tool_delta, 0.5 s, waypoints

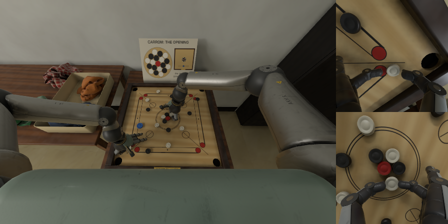R 24 662 404, -16 99 4, -33 -9 94, 24, tips 0 -22 129, 23 81 144, 0 20 130, -23 84 143. L -228 668 180, -1 100 1, -77 0 -63, 37, tips 0 28 129, 23 -102 129, 0 -27 130, -23 -100 132. Base. Head 0 57. Camera 677, 0 84 54, 100 0 0

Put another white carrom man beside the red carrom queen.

R503499510500500499502t500499500i500500500m500501500r500501499 L500500510500500500490t500495499i500500500m500504499r500496496 B500500500
